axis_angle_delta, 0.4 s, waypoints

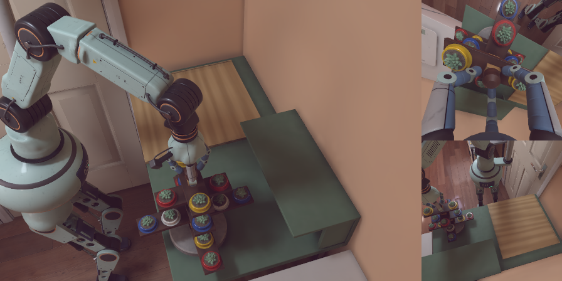R 454 -296 306, 1 0 -100, -7 100 0, 42, tips 0 -29 146, 25 14 147, -25 15 146. Base. Camera 473 -900 1130, 4 65 -76, 99 -11 -4

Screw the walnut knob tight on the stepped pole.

position: 0.0 0.0 0.1; rotation: -0.01 0.00 1.00 39.6; gripper: 3.2; thumb: 0.0 0.6 -0.1; index: -0.7 -0.4 -0.2; middle: 0.7 -0.4 -0.2
